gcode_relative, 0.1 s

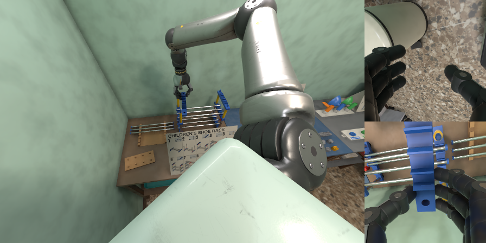R 547 -444 1132, -7 -7 -99, 64 77 -10, 20, tips 0 -20 144, 23 18 146, 0 18 146, -23 18 146. L -192 316 524, -33 25 -91, 50 -77 -39, 50, tips 0 34 145, 23 -33 147, 0 -33 147, -23 -33 147. Base. Head -41 52. Camera 112 -50 1616, 46 -41 -79, -66 -75 0

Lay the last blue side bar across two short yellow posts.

T1 G91 G1 X-0.4 Y0.5 Z0.4 A0.0 B0.0 C0.0 S5.3
T2 G91 G1 X0.0 Y0.0 Z0.0 A0.0 B0.0 C0.0 S50.0
M100 (base) 2.2 4.3 2.0
